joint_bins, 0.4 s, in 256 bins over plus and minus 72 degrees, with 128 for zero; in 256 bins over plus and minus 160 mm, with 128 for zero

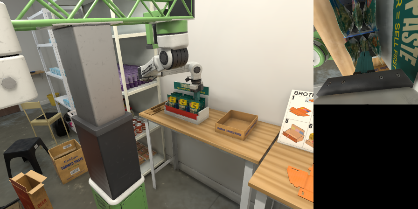R joints -78 70 98 119 -65 -89 51, 683 85 157, 9 0 -100, 99 -6 9, 2. Torso joints 564. Base. Camera -354 -544 631, 65 66 -38, 68 -73 -9

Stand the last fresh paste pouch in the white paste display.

128 128 128 128 128 128 128 54 128 128 128 128
